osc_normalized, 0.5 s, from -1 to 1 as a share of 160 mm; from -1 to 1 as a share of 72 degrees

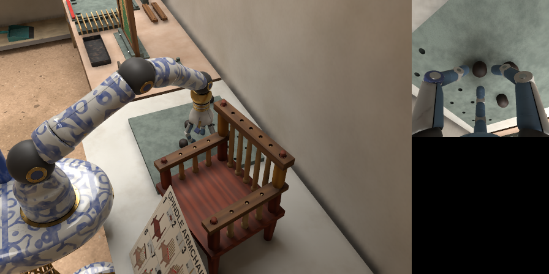R 591 217 77, -1 0 -100, -51 86 1, 48, tips 0 -32 146, 27 16 146, -28 16 146. Base. Camera 228 -773 1064, 26 68 -68, 93 -37 -1

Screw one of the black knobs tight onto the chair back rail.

[0.018, 0.011, -0.074, 0.000, 0.000, 0.000, 0.33, 0.000, 0.000, 0.000, 0.000, 0.000, 0.000, 0.000, 0.000, 0.000, 0.000, 0.000, 0.000]
